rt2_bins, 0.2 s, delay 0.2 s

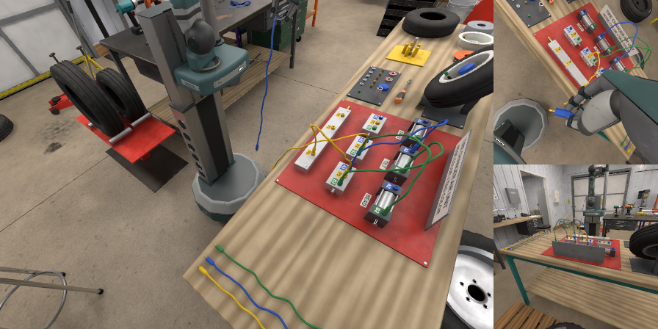R 350 91 1305, -52 -9 -85, 84 15 -52, 2, tips 12 36 124, 24 55 126, 4 50 123. Base. Camera 806 -578 1570, -45 44 -78, 77 63 -8

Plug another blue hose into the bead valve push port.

0 131 136 94 135 113 128 255 128 128 128 128 128 128 128 128 128 128 128 128
